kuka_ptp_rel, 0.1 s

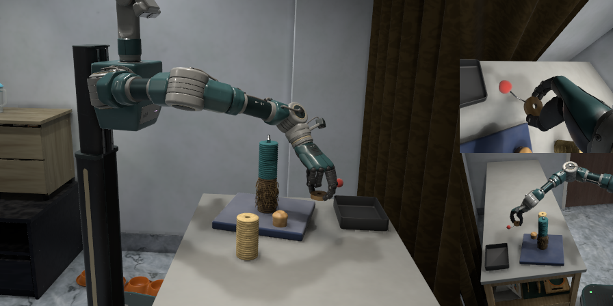R joints 97 26 -113 75 62 -70 97, 701 -143 141, 3 2 -100, 80 -60 1, 40, tips 15 18 124, 24 72 125, 7 74 125, -10 43 56, -22 42 51. Torso joints 658. Base. Camera 817 -1363 574, -29 92 -26, 95 30 1

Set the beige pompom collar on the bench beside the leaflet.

PTP_REL {A1 -2.78, A2 -1.91, A3 0.16, A4 -4.77, A5 -0.52, A6 0.66, A7 0.83}
GRIP(25.1)
